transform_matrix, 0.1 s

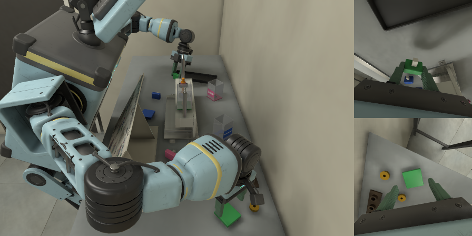R 540 -346 65, 0 0 -100, -81 -59 0, 78. L 386 439 71, -26 -27 -93, 71 -71 0, 43. Base. Camera 390 -760 690, 0 80 -60, 100 0 0
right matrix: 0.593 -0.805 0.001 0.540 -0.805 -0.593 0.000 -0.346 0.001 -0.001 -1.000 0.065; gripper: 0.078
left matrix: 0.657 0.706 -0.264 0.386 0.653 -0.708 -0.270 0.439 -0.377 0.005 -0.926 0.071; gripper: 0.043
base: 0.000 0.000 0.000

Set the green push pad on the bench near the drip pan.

left matrix: 0.658 0.705 -0.265 0.382 0.653 -0.709 -0.267 0.442 -0.376 0.003 -0.927 0.046; gripper: 0.033
